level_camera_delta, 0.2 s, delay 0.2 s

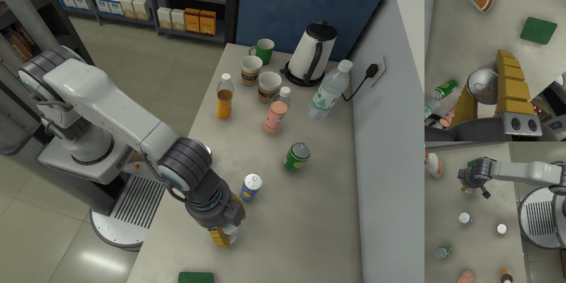R 30 530 99, 30 93 -19, -85 17 -49, 53. Camera 724, 0 85 53, 100 1 0

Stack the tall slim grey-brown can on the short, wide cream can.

R501512501500500500490
